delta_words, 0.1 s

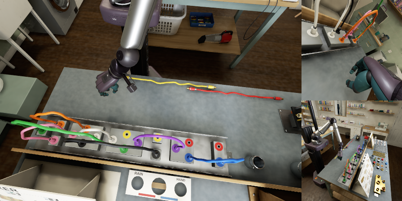R -185 569 299, -6 99 12, -91 0 -41, 10, tips 15 29 124, 15 65 126, 7 43 75, -10 40 66, -22 39 60. Base. Camera 1506, 1 91 42, 100 -1 0

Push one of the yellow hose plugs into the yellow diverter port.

R right 12 down 1 away 24 tipaway 8 ccw 14 tipleft 5 open 1t500499500i500501500m500500499r500500500l500500499 B500500500
